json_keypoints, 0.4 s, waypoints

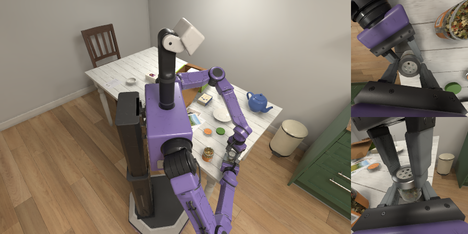R 440 -17 25, 44 85 -28, 89 -46 0, 53. L 439 -20 65, -1 -1 -100, -38 93 -1, 55. Base. Camera -16 -579 966, 13 70 -70, 99 -14 4
{"right": {"points": [386.8, -119.5, 58.3, 407.4, -0.6, 24.5, 471.9, -33.9, 24.8]}, "left": {"points": [439.2, -19.0, 185.3, 424.3, 14.5, 65.1, 452.8, -54.9, 65.6]}, "base": [0.0, 0.0, 0.000]}

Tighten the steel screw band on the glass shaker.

{"right": {"points": [387.1, -120.0, 58.1, 412.6, -3.5, 24.5, 467.4, -31.7, 24.8]}, "left": {"points": [440.5, -20.8, 185.0, 456.6, 5.7, 64.9, 422.3, -47.4, 65.2]}}
